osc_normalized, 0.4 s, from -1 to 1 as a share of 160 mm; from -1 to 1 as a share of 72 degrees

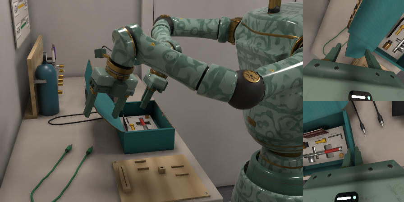R 549 -91 58, 43 1 -90, 0 -100 -1, 9. L 719 179 147, 33 -19 -93, -91 -33 -25, 73. Base. Camera 786 1007 483, -22 -91 -34, -97 23 2

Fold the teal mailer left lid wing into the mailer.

[0.000, 0.000, 0.000, 0.000, 0.000, 0.000, 1.00, -0.191, 0.001, 0.112, -0.062, 0.101, -0.107, 0.47, 0.000, 0.000, 0.000]
